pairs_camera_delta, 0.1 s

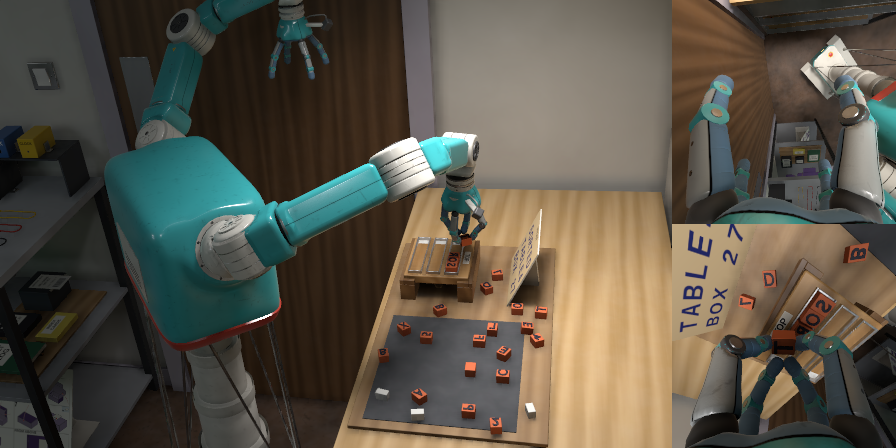R 278 20 1834, 11 82 57, -88 -19 44, 19, tips 0 -23 123, 22 0 122, 0 9 119, -9 0 118. L -91 -386 2043, 11 86 50, 44 41 -80, 126, tips 0 73 123, 73 0 123, 0 -73 123, -73 0 123. Base. Camera 1092, -11 -86 -50

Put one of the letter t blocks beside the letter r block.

R: position x=-8 y=+0 z=+21 rotation rx=+3.7 ry=+17.6 rz=+12.8 grip=-15 thumb thumb_x=+0 thumb_y=+7 thumb_z=-3 index index_x=-10 index_y=-1 index_z=-4 middle middle_x=+0 middle_y=+0 middle_z=+0 ring ring_x=+0 ring_y=+0 ring_z=+0 | L: position x=+0 y=+0 z=+0 | base forward=+0 left=+0 turn_left=+0.0
